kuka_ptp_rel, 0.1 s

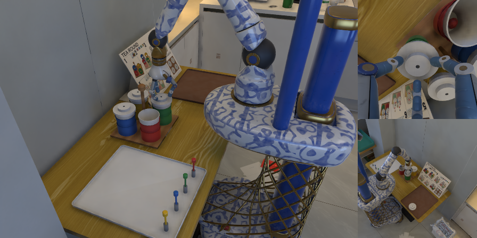R joints 12 31 13 122 -16 28 -5, 446 -3 884, 1 -1 -100, 95 32 0, 57, tips 0 -37 146, 30 18 145, -32 18 146. Torso joints 572. Base. Camera -36 970 1558, 30 -74 -60, -93 -37 -1

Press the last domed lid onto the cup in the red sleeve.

PTP_REL {A1 2.16, A2 -1.45, A3 0.36, A4 1.35, A5 0.37, A6 0.06, A7 -2.00}
GRIP(58.9)
SET_index({index_x 1.2, index_y 0.5, index_z 1.1})
SET_middle({middle_x -0.6, middle_y 0.9, middle_z 0.9})
